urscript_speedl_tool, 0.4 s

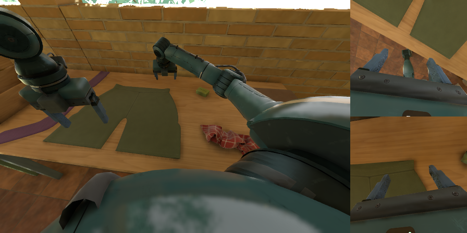R -53 353 627, 0 88 47, 100 0 2, 94. L -258 258 216, -1 100 0, 99 1 16, 94. Base. Head -30 48. Camera 480, 0 74 67, 100 0 0

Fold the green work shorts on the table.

speedl(in_tool([0.000, -0.002, 0.044, 0.02, -0.03, 0.03]), a=5) # right
rq_move(72) # right
speedl(in_tool([-0.012, 0.208, 0.070, 0.03, 0.02, 0.24]), a=5) # left
rq_move(72) # left
set_base([0.000, 0.000, 0.000])
set_head([0.00, 0.00])
